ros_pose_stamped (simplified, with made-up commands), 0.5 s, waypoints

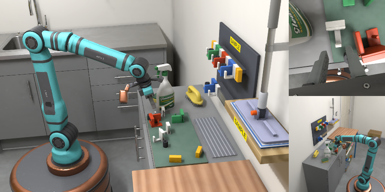R 577 -175 888, 27 1 -96, 3 -100 0, 32. Base. Camera 385 -1684 1730, 9 88 -46, 99 -12 -5
pose: {position: {x: 0.5765, y: -0.1754, z: 0.8882}, orientation: {x: -0.991, y: -0.013, z: -0.134, w: 0.001}}
gripper: {position: 0.0320}
base: {forward: 0.0000, left: 0.0000, turn_left: 0.000}

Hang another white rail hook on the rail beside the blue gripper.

pose: {position: {x: 0.5837, y: -0.1782, z: 0.8309}, orientation: {x: -0.992, y: -0.013, z: -0.128, w: 0.001}}
base: {forward: 0.0000, left: -0.0002, turn_left: 0.000}
